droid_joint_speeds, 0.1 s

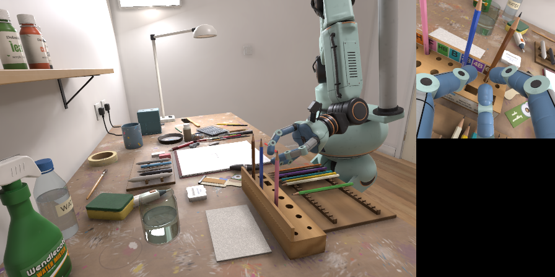R joints -57 42 118 48 -70 85, 418 412 102, 93 21 -29, 16 -97 -19, 15, tips 0 -19 147, 12 7 147, -12 6 147. Torso joints 194. Base. Camera 669 903 328, -16 -94 -30, -98 19 -7

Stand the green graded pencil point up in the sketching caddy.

[0.37, -0.60, 0.16, -0.85, 1.76, 0.87, 0.89, 0.000, 0.000, 0.000, 0.000, 0.000, 0.000, 0.000, 0.000, 0.000, 0.000, 0.000, 0.000, 0.00]
